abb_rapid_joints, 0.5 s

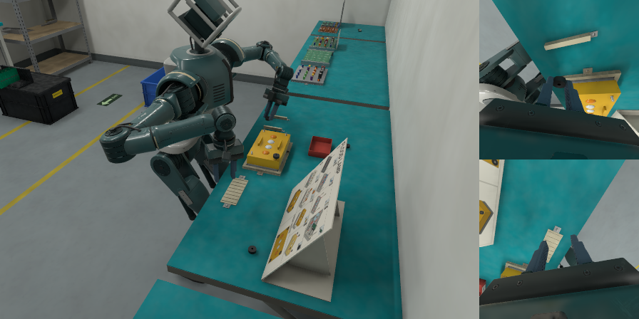R joints 105 100 -94 135 -84 99 -93, 272 -383 154, 1 0 -100, -78 -62 -1, 44. L joints 64 74 -73 134 -78 76 -62, 273 193 86, -21 -39 -90, 88 -47 0, 23. Torso joints 346. Base. Camera 583 -1194 826, -25 78 -57, 95 32 2
T_ROB_R: MoveAbsJ [104.7,99.8,-93.8,134.7,-84.4,99.0,-92.9], vmax, fine, tool0;
T_ROB_R: g_MoveTo 44.4;
T_ROB_L: MoveAbsJ [64.3,73.9,-73.1,134.1,-77.6,76.2,-61.7], vmax, fine, tool0;
T_ROB_L: g_MoveTo 23.1;
Set_torso [345.7];
Set_base [0.0,0.0,0.0];

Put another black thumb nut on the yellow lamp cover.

T_ROB_R: MoveAbsJ [104.7,99.8,-93.8,134.8,-84.4,98.9,-92.9], vmax, fine, tool0;
T_ROB_L: MoveAbsJ [69.5,50.5,-73.0,125.2,-76.7,85.7,-60.5], vmax, fine, tool0;
T_ROB_L: g_MoveTo 0.2;
